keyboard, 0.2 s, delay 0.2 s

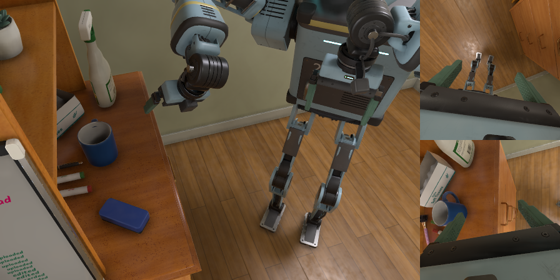R -112 582 660, -50 79 36, 82 29 50, 110. L 274 495 542, 0 100 0, -91 0 41, 110. Camera 706, 0 73 68, 100 1 0

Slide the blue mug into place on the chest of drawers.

R> a11 f10 s15 i4 q7 j2
